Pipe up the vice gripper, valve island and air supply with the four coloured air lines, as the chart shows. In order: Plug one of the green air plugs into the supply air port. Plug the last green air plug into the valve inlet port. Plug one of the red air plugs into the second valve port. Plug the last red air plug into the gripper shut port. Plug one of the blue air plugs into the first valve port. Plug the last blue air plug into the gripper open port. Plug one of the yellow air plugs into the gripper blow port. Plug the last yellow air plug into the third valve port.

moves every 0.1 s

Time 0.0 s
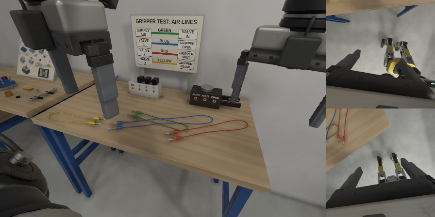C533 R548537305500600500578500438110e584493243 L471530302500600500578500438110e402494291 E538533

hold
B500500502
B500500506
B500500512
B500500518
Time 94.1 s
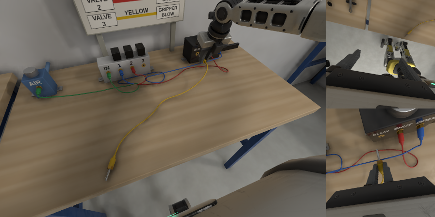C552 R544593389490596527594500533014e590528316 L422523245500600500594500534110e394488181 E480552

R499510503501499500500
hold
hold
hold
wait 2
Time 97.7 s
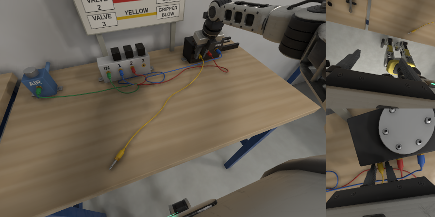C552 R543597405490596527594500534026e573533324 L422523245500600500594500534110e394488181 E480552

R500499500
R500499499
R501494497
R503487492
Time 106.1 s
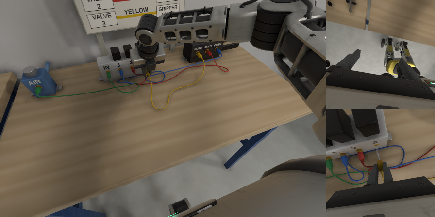C552 R484596374487593535594500534014e556530327 L422523245500600500594500534110e395487181 E480552

R498500513
R496499510
R497500507
R499500504
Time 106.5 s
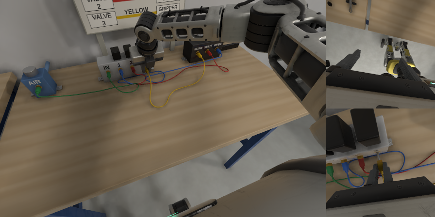C552 R483596377487593535594500534014e554531327 L422523245500600500594500534110e395487181 E480552

hold
R500500500
hold
R500500501
R498500505
R497500510
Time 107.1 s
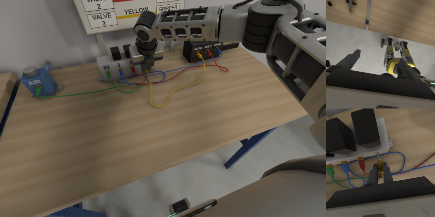C551 R483596379488593535594500534014e553531327 L422523245500600500594500534110e394487181 E480552

R496500513e489498500
R495500515501500501500
R495501516502500501500
R495501517
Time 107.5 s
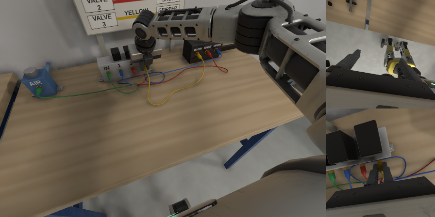C551 R481597383487593535594500534014e549532327 L422523245500600500594500534110e394488181 E480552

hold
hold
R499500505
R501500501501500501500
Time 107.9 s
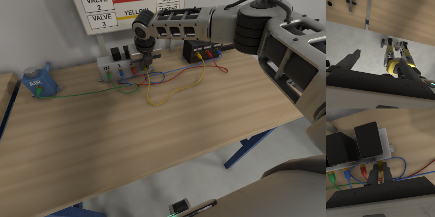C551 R481597383487593535594500534014e548532327 L422523245500600500594500534110e394488181 E480552

R501500500
hold
hold
hold
R499500503501500500500
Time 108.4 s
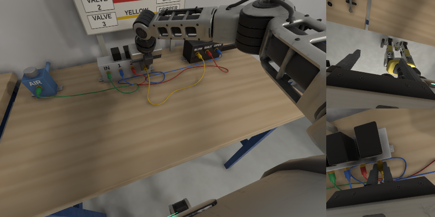C552 R481597383487593535594500534014e549532327 L422523245500600500594500534110e394488181 E480552

R498500506
R498500508502500500500
R497501510
hold
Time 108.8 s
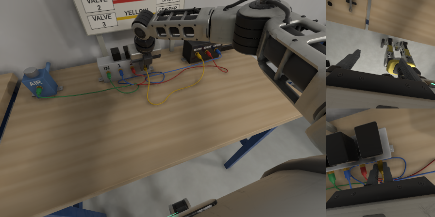C551 R481597383488593535594500534014e547532327 L422523245500600500594500534110e394488182 E480552

R498501509
R500500504502500501500
R501500499501500501500
R501500498
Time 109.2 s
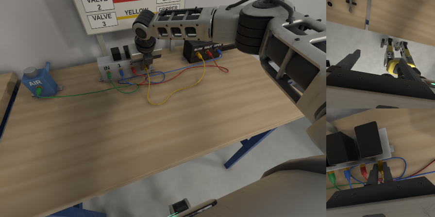C552 R481597382487593536594500534014e549532327 L422523245500600500594500534110e394488181 E480552

R501500499500500500500
hold
hold
R501500499500500500512
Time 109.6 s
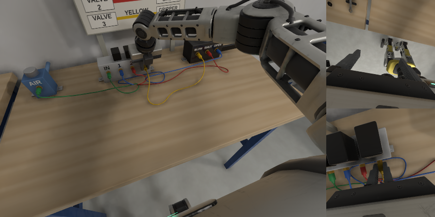C552 R481597382487593536594500534014e549532327 L422523245500600500594500534110e394488181 E480552

hold
hold
hold
R500499499
R501495497
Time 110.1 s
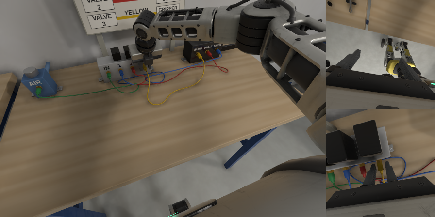C552 R481597382487593535594500534026e550532327 L422523245500600500594500534110e394488181 E480552

R502489494
R505482486
R510477477
R521473472e534479497
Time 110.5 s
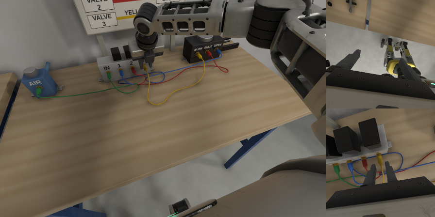C552 R484590376487592536594500534026e556528327 L422523245500600500594500534110e394488181 E480552

R532473470
R539474471
R540475473
R537477477
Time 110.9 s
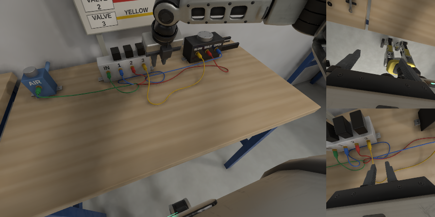C552 R499578364487592536594500534026e574520323 L422523245500600500594500534110e394488181 E480552

R531480480
R522486486
R514492491
R506497496
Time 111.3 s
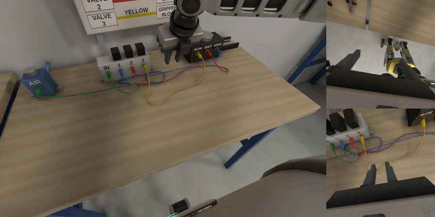C552 R508572358487592536594500534026e585519318 L422523245500600500594500534110e394488181 E480552

hold
hold
hold
hold
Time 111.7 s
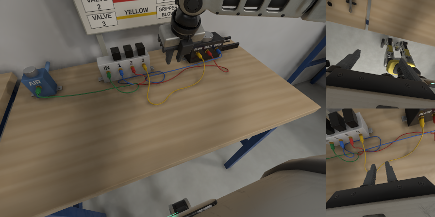C552 R509571358487593536594500534026e585518318 L422523245500600500594500534110e394488181 E480552

hold
hold
hold
hold
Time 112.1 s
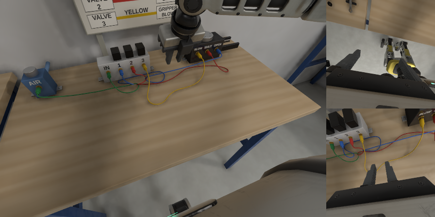C552 R509571358487593535594500534026e585518318 L422523245500600500594500534110e394488181 E480552

done
